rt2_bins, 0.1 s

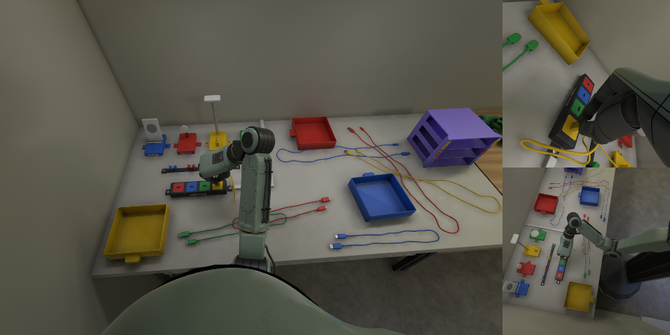R 580 -45 69, 28 -2 -96, 23 97 5, 0, tips 15 48 148, 24 61 150, 9 54 76, -13 52 68. Base. Head -17 51. Camera 97 -21 721, 60 -18 -78, -29 -96 0

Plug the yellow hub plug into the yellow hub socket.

0 128 128 128 128 128 128 255 128 128 128 128 128 128 128 128 128 128 128 128 128 128 128 128 128
